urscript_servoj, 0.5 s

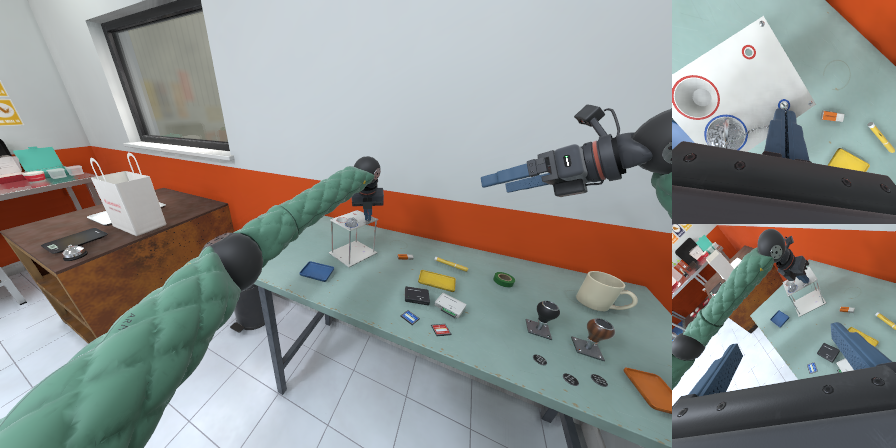R joints -6 67 55 137 -85 79 30, 499 -488 1226, 79 37 -48, 27 -92 -27, 110. L joints 85 -17 -69 46 -118 83 36, 923 -400 982, 27 -20 -94, -40 -91 7, 1. Torso joints 580. Camera 148 -36 1370, 86 -26 -44, -29 -96 0
servoj([-0.0992, 1.1702, 0.9601, 2.3909, -1.4903, 1.3857, 0.5186]) # right
rq_move(0) # right
servoj([1.4775, -0.2922, -1.2081, 0.7968, -2.0524, 1.4525, 0.6252]) # left
rq_move(252) # left
set_torso([0.580])

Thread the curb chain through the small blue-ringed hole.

rq_move(255) # left
